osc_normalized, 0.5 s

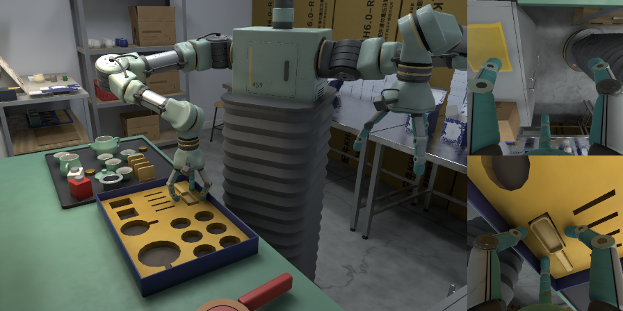R 361 -136 938, 0 0 -100, -1 -100 0, 67, tips 0 -41 147, 38 22 146, -35 20 146. L 376 405 1180, 0 0 -100, 0 -100 0, 142, tips 0 82 147, 71 -41 147, -71 -41 147. Base. Camera 1157 428 1456, -82 -43 -38, -47 88 0

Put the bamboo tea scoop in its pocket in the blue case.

[-0.012, -0.242, 0.303, -0.003, 0.001, -0.129, 0.28, 0.000, 0.048, -0.003, -0.069, -0.041, -0.004, 0.061, -0.042, -0.002, 0.002, 0.000, 0.000, 0.000, 0.000, 0.000, -1.00, 0.000, 0.000, 0.000, 0.000, 0.000, 0.000, 0.000, 0.000, 0.000, 0.000, 0.000, 0.000]
